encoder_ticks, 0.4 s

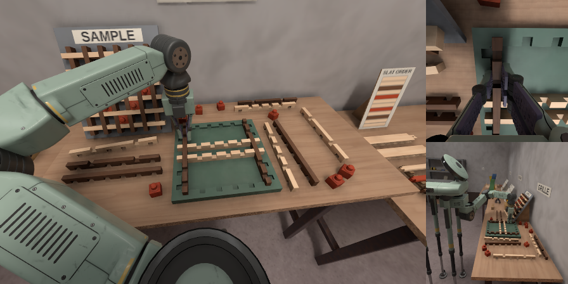R joints -67 110 74 114 65 96 -51, 635 37 41, -1 0 -100, 0 -100 0, 13. Torso joints 507. Base. Head -7 47. Camera 235 -10 416, 68 -8 -73, -12 -99 0
1287,3301,2892,3345,2784,3138,1466,13,507,0,0,2048,1968,2582

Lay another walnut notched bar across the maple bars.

1284,3299,2892,3352,2790,3132,1464,6,507,0,0,2048,1967,2582
